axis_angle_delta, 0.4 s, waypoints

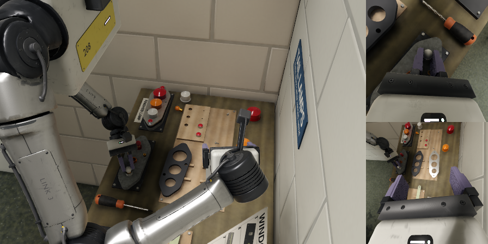R 407 -102 379, -21 80 -56, 97 25 -1, 94. L 70 58 43, 40 -65 -64, -86 -52 -1, 19. Camera 423 -656 1010, -15 70 -70, 98 20 -1

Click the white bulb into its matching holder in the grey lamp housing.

right position: 0.0 0.0 0.0
left position: 0.0 0.0 -0.9; rotation: 0.87 0.48 -0.07 0.5; gripper: 0.0
